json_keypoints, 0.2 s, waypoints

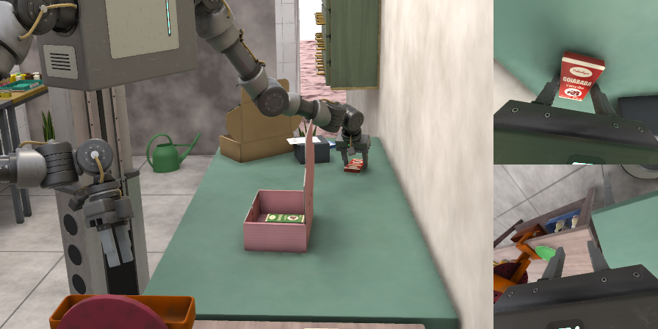R 315 -285 132, 39 -14 -91, -34 89 -29, 44. L 249 823 18, -11 44 -89, -97 -23 0, 59. Base. Camera 1191 -956 654, -60 74 -30, 79 62 -4
{"right": {"points": [268.8, -268.0, 241.0, 326.1, -313.7, 140.8, 304.3, -256.8, 122.6]}, "left": {"points": [261.4, 770.7, 124.9, 210.5, 814.1, 17.8, 287.0, 832.3, 17.7]}, "base": [0.0, 0.0, 0.000]}

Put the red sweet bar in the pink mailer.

{"right": {"points": [268.6, -268.1, 240.7, 326.0, -313.8, 140.5, 304.2, -256.8, 122.3]}, "left": {"points": [261.5, 770.7, 124.3, 212.1, 814.4, 17.1, 285.6, 831.9, 17.0]}}
